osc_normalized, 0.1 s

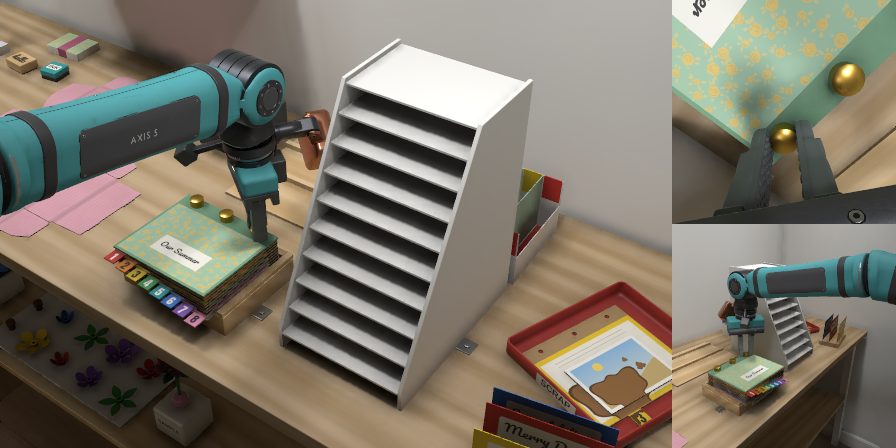R 821 -142 95, 0 0 -100, 71 71 0, 19. Base. Camera -3 -709 884, 69 37 -62, 46 -89 -2

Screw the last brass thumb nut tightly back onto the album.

[0.002, 0.000, -0.003, -0.001, -0.002, 0.336, 0.38, 0.000, 0.000, 0.000]
